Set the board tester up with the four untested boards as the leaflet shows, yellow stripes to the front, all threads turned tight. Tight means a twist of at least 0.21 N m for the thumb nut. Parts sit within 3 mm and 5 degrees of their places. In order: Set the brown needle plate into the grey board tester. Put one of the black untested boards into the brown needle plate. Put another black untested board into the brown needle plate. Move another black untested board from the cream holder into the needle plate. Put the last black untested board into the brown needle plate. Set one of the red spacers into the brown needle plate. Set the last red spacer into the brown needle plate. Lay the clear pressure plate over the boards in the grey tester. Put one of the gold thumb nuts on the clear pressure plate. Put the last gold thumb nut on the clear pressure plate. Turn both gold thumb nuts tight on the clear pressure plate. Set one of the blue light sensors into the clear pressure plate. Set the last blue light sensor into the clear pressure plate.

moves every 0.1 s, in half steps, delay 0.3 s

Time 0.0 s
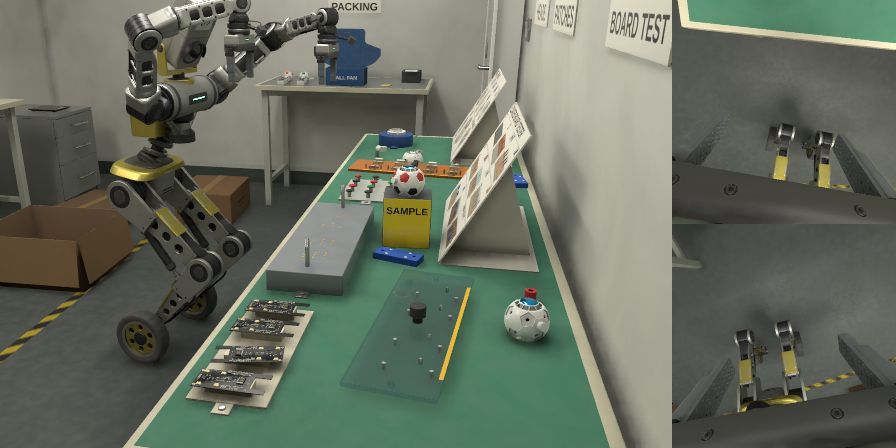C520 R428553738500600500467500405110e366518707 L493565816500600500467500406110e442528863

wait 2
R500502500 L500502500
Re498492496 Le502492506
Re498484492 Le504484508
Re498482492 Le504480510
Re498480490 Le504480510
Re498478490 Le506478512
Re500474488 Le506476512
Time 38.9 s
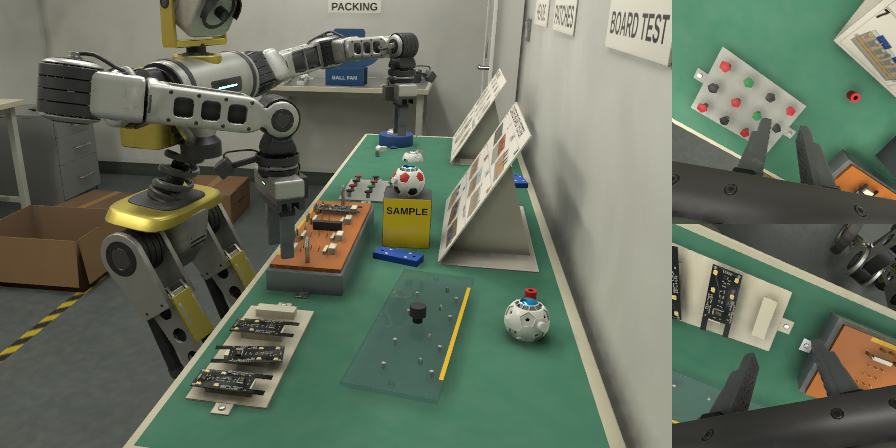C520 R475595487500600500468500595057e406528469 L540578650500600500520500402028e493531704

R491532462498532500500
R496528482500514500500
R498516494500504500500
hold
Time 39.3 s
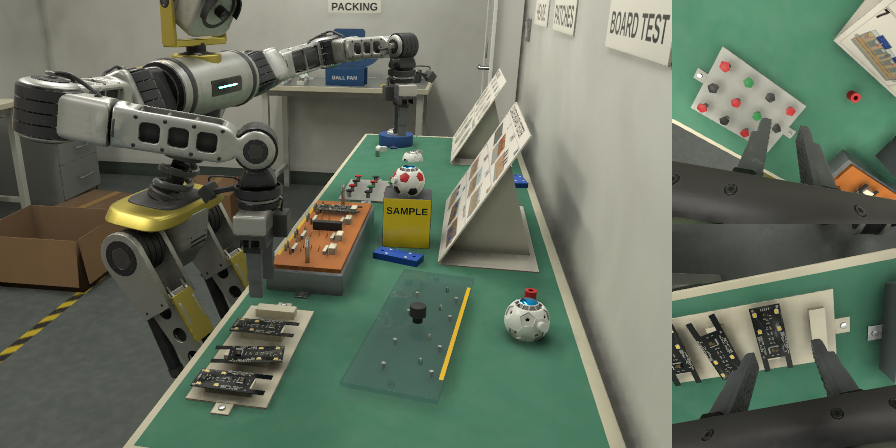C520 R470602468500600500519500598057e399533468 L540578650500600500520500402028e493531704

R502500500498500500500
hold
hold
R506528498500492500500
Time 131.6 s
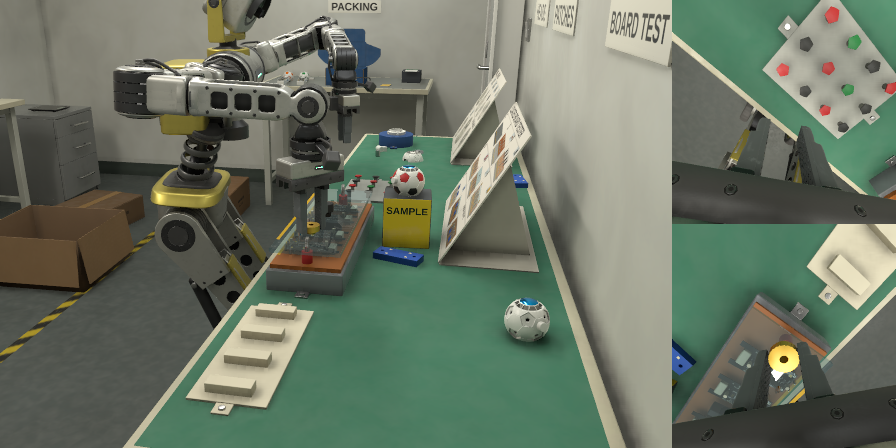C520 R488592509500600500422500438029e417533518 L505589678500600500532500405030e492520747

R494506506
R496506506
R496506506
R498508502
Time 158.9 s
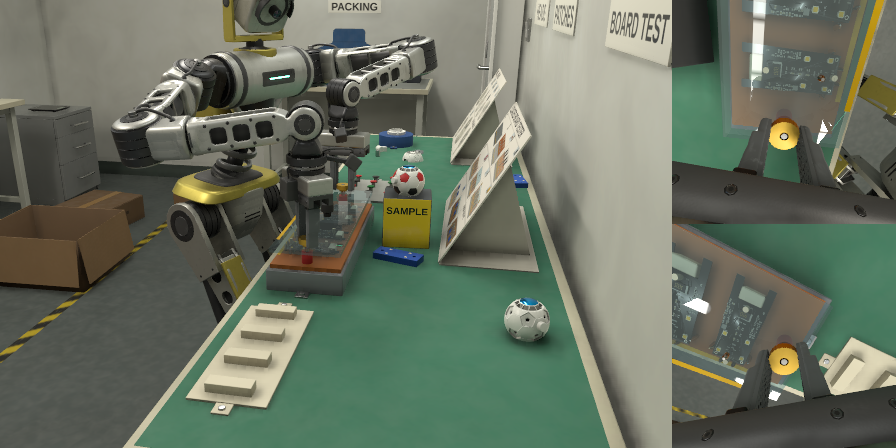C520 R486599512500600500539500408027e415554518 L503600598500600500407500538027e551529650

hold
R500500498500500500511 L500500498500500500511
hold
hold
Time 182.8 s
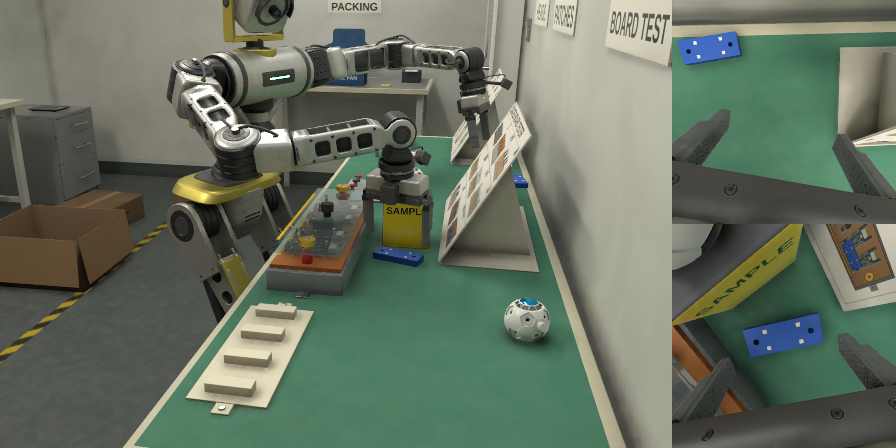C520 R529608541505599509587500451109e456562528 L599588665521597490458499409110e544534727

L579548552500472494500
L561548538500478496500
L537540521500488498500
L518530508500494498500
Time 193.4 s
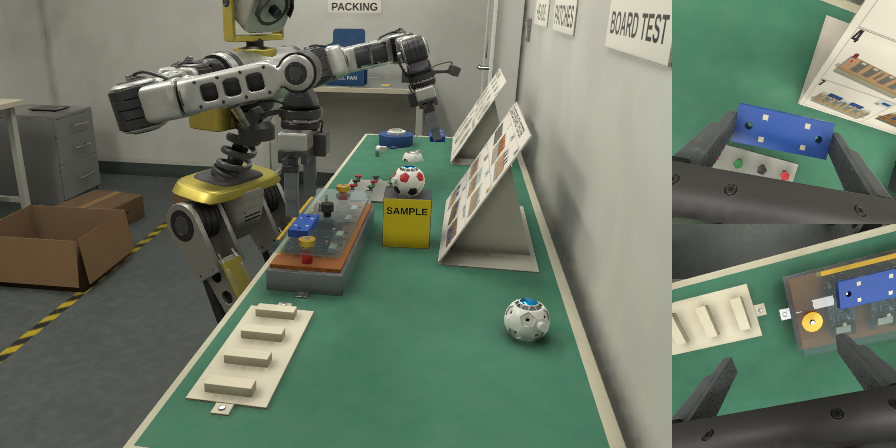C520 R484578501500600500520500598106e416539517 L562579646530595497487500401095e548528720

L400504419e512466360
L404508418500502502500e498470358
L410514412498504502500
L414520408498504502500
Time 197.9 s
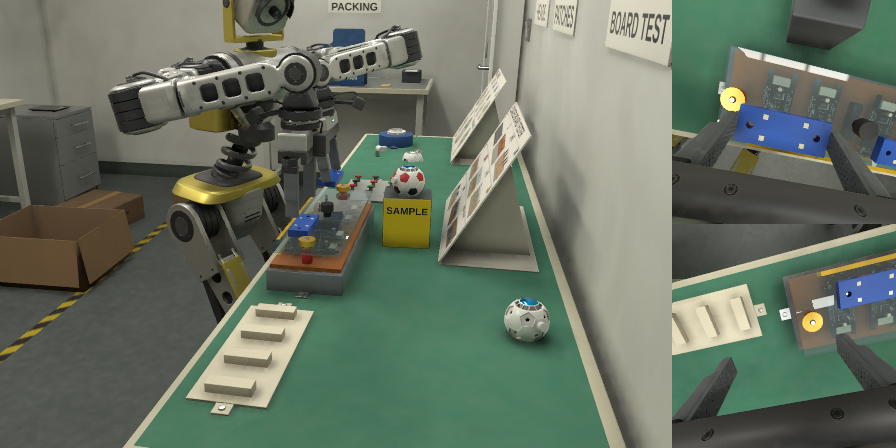C520 R484578501500600500520500598106e416539517 L498585583515599497480500402095e538524634

L519476521
hold
hold
hold
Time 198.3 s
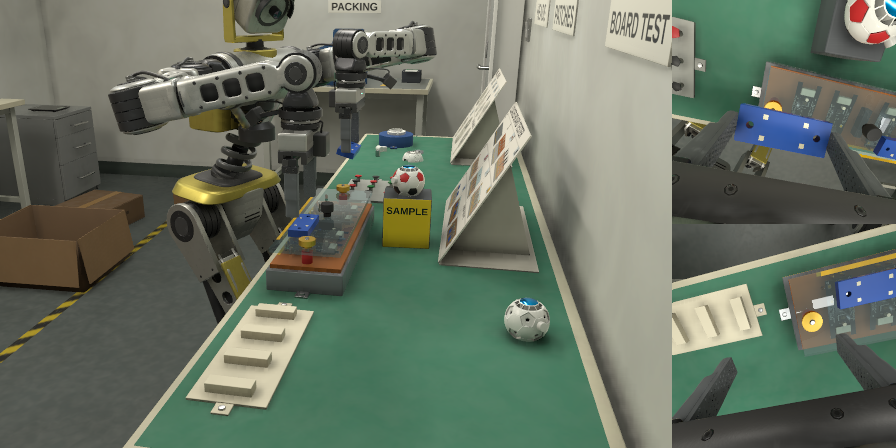C520 R484578501500600500520500598106e416539517 L508573594500600499480499402095e550522651

L488514488500500496500e490496482
L473530471498500492500e477494459
L459544453497500480500e458496431
L449556443495500470500
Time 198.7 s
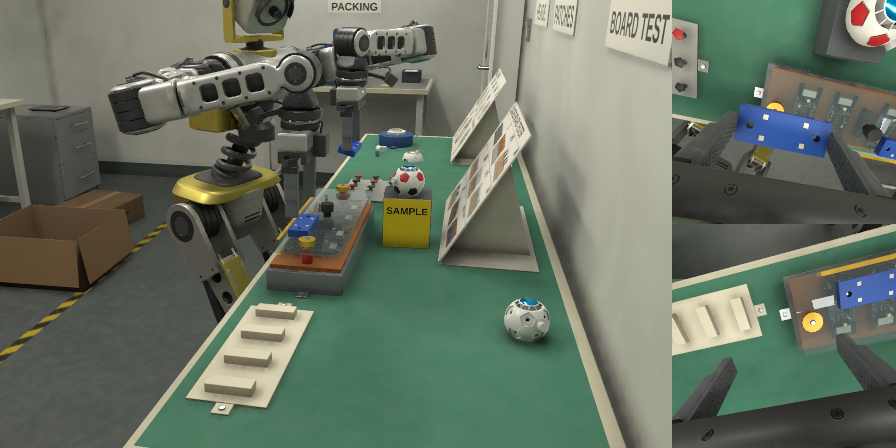C520 R484578501500600500520500598106e416539517 L508573594501600500480500402095e550522652

L449560445495500468500
L457558451495500472500
L471546467494500482500
L482530482
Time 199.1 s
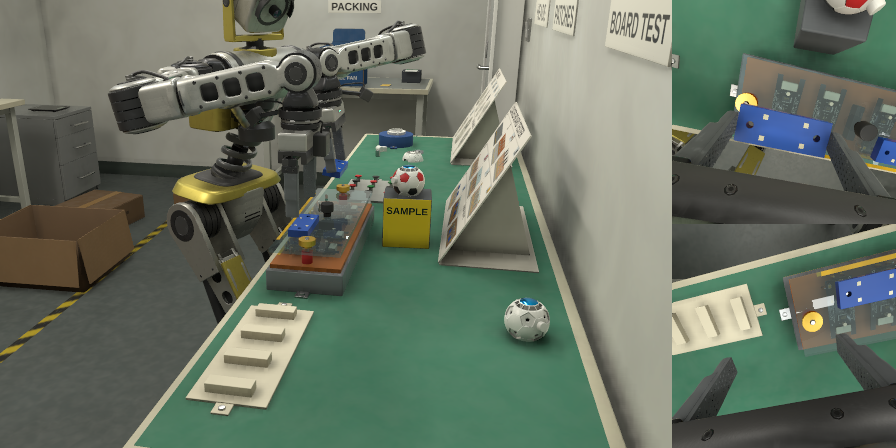C520 R484578501500600500520500598106e416539517 L498584583518598498480502402095e541521638

L492514492
hold
hold
hold
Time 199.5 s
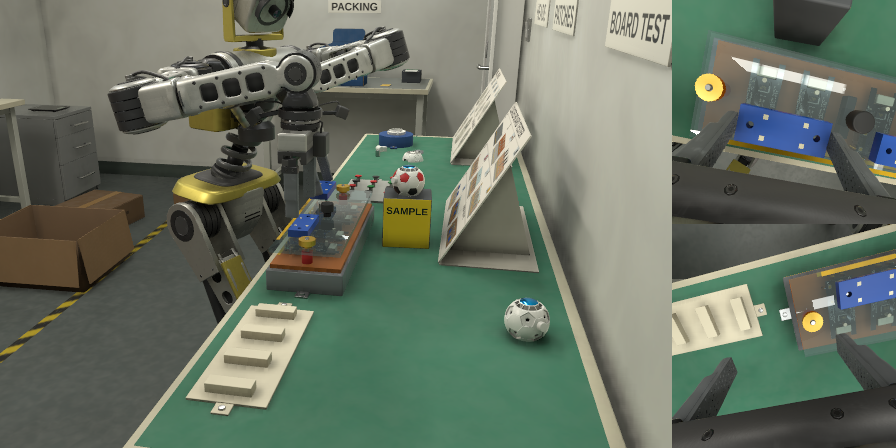C520 R484578501500600500520500598106e416539517 L492593577529596496480501402095e529524625

L500502500
L500506500
L500508500
L500508502
L500508502
L500508500
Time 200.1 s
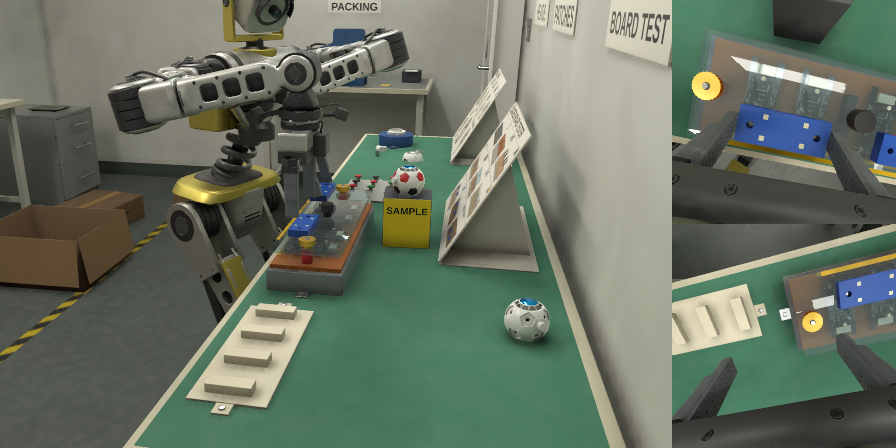C520 R484578501500600500520500598106e416539517 L492594577528596496480501402095e529524625

L500510500
L500510500
L500510500
L500508500
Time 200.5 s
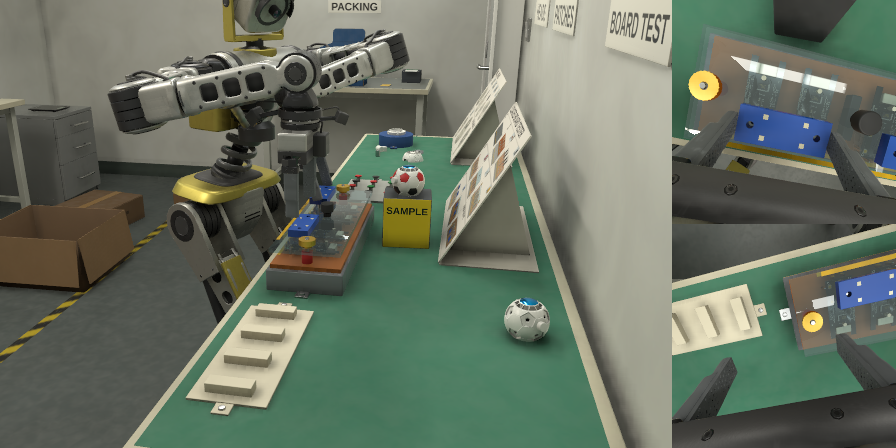C520 R484578501500600500520500598106e416539517 L492595577528596496480501402095e529525625

L500506500
hold
hold
L500500500500500500511
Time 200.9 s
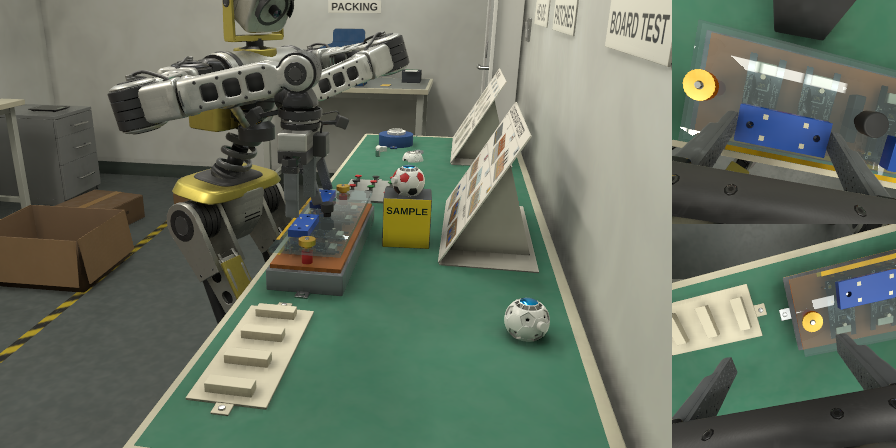C520 R484578501500600500520500598106e416539517 L492598577528596496480501402095e529527625

hold
hold
hold
hold
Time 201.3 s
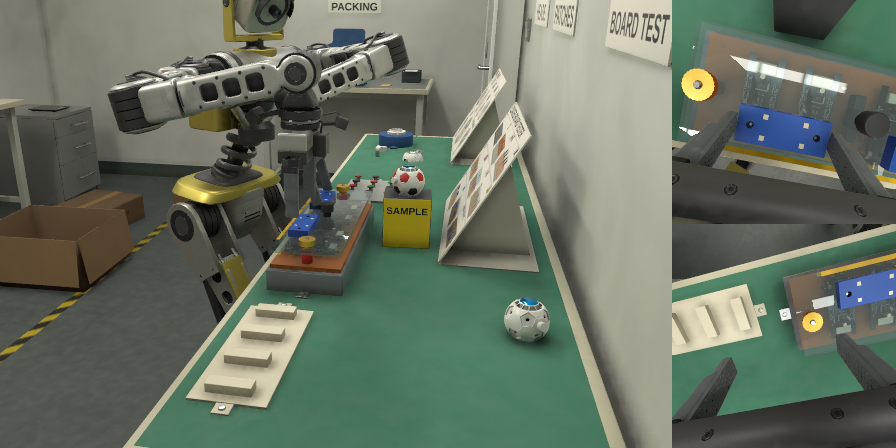C520 R484578501500600500520500598106e416539517 L492598577529596496480501402106e529527625

hold
L504480504502500502500
L510458510502500506500
L523440525502500516500
L535432541503500524500
L549430553505500528500
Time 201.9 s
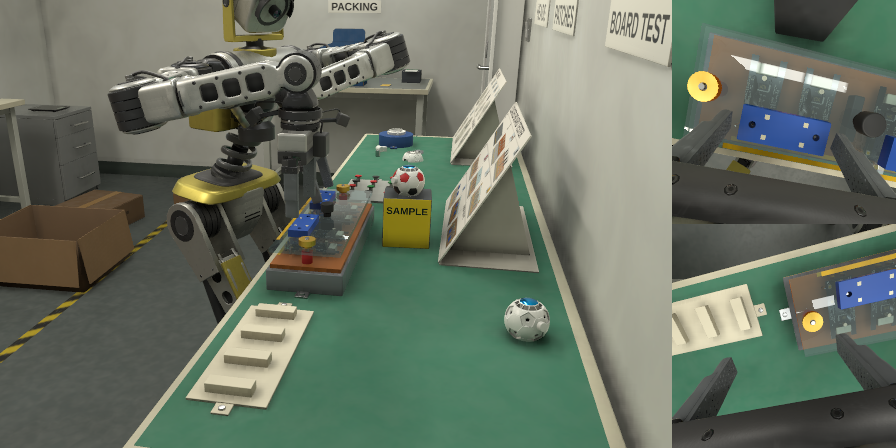C520 R484578501500600500520500598106e416539517 L493595577527596496480502402106e530526625

L553434557505500528500
L547448551503500522500
L535462539504500514500
L519480521
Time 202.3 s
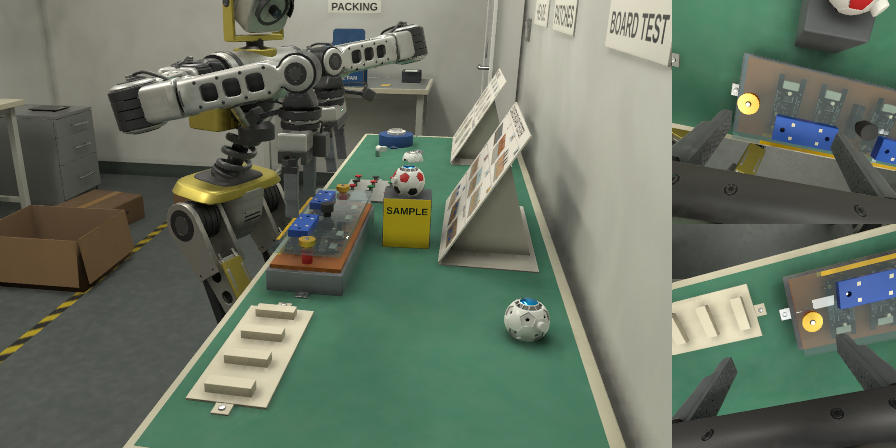C520 R484578501500600500520500598106e416539517 L502580587509600498480500402106e542522639

L506494504502500502500
hold
hold
hold
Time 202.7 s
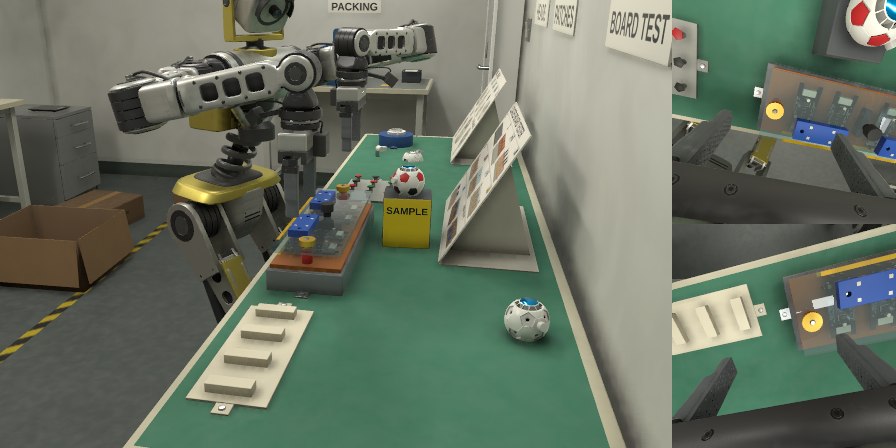C520 R484578501500600500520500598106e416539517 L508573594500600500480500402106e550521652

hold
hold
hold
hold
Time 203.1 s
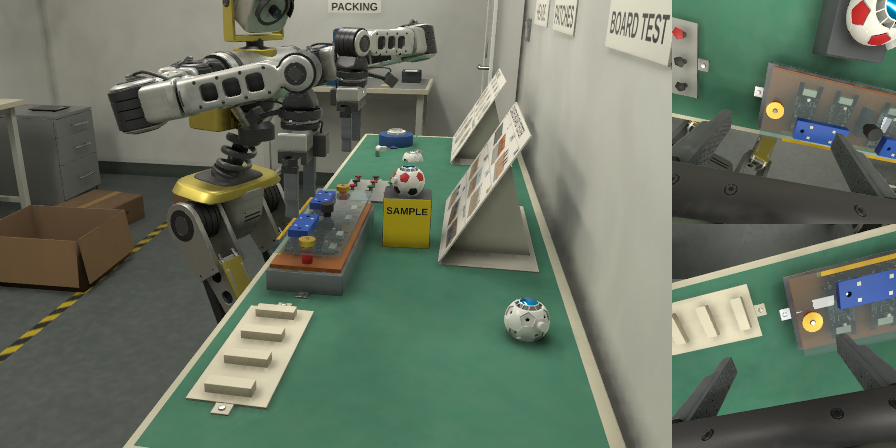C520 R484578501500600500520500598106e416539517 L508573594500600500480500402106e550521652

hold
hold
hold
hold
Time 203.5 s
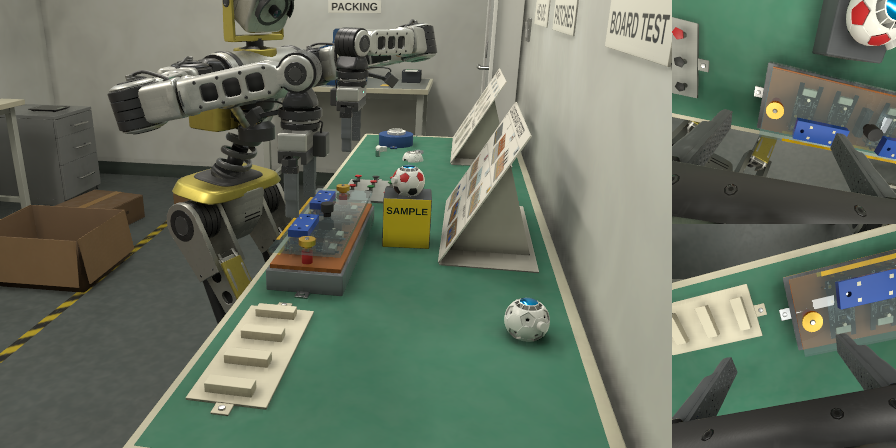C520 R484578501500600500520500598106e416539517 L508573594500600500480500402106e550521652

done
